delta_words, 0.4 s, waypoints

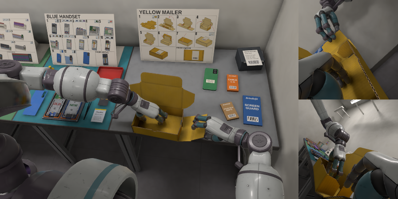R 127 913 510, -50 77 40, -60 -64 48, 29, tips 21 33 153, 30 82 155, 6 83 154. L -84 961 606, 6 98 17, -97 2 23, 58, tips 21 -19 154, 30 -96 155, 6 -98 155. Base. Camera 986, -8 79 60, 99 10 0

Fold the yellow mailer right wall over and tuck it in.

R left 18 up 25 away 25 tipnear 4 ccw 15 tipright 6 close 2t500503500i500500499m500500500 L left 2 down 13 away 1 tipleft 1 open 3t502500500i501494501m500500500 B500500500
